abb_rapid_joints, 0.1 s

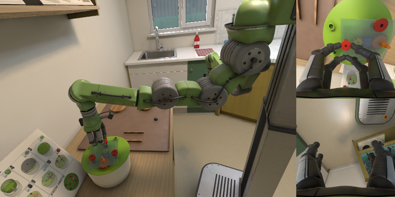R joints 48 -37 47 107 111 159 -27, 251 -384 35, 0 0 -100, 0 100 0, 126, tips 18 -74 147, 18 74 147, -18 74 147, -18 -74 147. L joints 29 38 47 20 130 134 47, 584 480 161, -1 -1 -100, -59 81 0, 19, tips 18 18 146, 18 -17 146, -18 -5 146, -18 6 146. Torso joints 740. Base. Camera 101 812 647, 45 -74 -49, -88 -46 -12
T_ROB_R: MoveAbsJ [47.8,-36.7,46.6,106.8,110.6,158.7,-27.2], vmax, fine, tool0;
T_ROB_R: g_MoveTo 126.1;
T_ROB_R: Set_thumb [18.4,-73.9,146.7];
T_ROB_R: Set_index [18.4,73.7,146.7];
T_ROB_R: Set_middle [-18.4,73.7,146.7];
T_ROB_R: Set_ring [-18.4,-73.7,146.7];
T_ROB_L: MoveAbsJ [29.3,38.3,47.3,19.8,130.1,134.4,46.7], vmax, fine, tool0;
T_ROB_L: g_MoveTo 19.2;
T_ROB_L: Set_thumb [18.5,17.8,146.4];
T_ROB_L: Set_index [18.4,-17.5,146.1];
T_ROB_L: Set_middle [-18.4,-4.5,145.8];
T_ROB_L: Set_ring [-18.4,5.9,145.6];
Set_torso [739.7];
Set_base [0.0,0.0,0.0];

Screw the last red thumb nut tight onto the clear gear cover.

T_ROB_R: MoveAbsJ [47.9,-36.7,46.6,106.7,110.6,158.8,-27.3], vmax, fine, tool0;
T_ROB_R: Set_index [18.4,73.6,146.7];
T_ROB_R: Set_middle [-18.4,73.6,146.7];
T_ROB_R: Set_ring [-18.4,-73.6,146.7];
T_ROB_L: MoveAbsJ [28.5,37.4,51.4,15.1,132.4,131.4,19.7], vmax, fine, tool0;
T_ROB_L: g_MoveTo 4.5;
T_ROB_L: Set_thumb [18.4,3.8,140.9];
T_ROB_L: Set_index [18.4,2.5,138.0];
T_ROB_L: Set_middle [-18.4,13.4,135.8];
T_ROB_L: Set_ring [-18.4,-11.1,136.6];
Set_base [0.1,-0.1,0.0];
